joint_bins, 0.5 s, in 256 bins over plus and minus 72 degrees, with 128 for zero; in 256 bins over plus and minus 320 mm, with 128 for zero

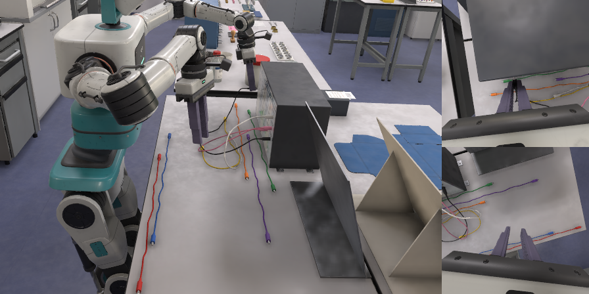R joints 119 62 -93 134 -73 98 -83, 330 -240 1072, 13 -6 -99, -42 -91 0, 30. L joints 111 58 -111 95 94 -77 35, 533 343 996, 21 0 -98, 0 -100 0, 11. Torso joints 383. Base. Camera 323 -1235 1593, 6 87 -48, 100 -3 5

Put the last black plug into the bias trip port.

128 128 128 127 128 128 128 59 125 122 129 117 130 129 124 1 128 128 128 128
